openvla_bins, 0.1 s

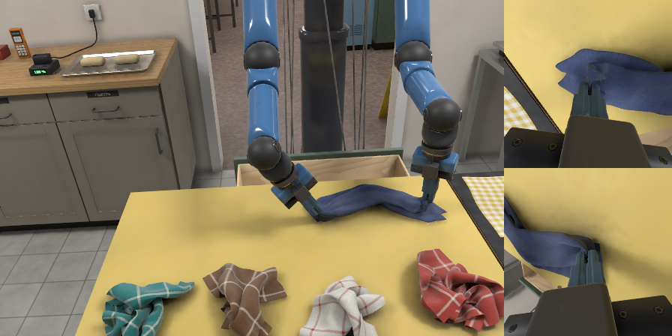R 155 100 1132, 58 60 56, -73 69 1, 3. L 441 69 1127, 7 84 53, -84 -23 48, 3. Base. Camera 1547, -7 -84 -54

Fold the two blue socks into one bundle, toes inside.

128 129 128 128 128 128 0 128 129 128 129 128 128 0 128 128 128
